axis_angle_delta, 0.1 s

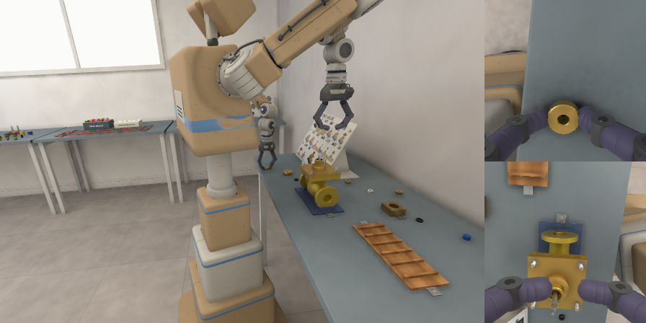R 326 -248 317, 0 0 -100, -97 23 0, 18, tips 0 -18 131, 0 17 131. L 332 249 17, 0 0 -100, 100 -4 0, 19, tips 0 17 146, 0 -19 146. Base. Camera -219 -879 504, 32 89 -34, 93 -36 -5

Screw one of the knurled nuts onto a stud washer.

right thumb: 0.0 -0.1 0.0; index: 0.0 0.0 0.0
left position: 0.0 0.0 0.4; gripper: 0.5; thumb: 0.0 -2.6 -1.3; index: 0.0 3.8 -2.1
base: 0.0 0.0 0.0
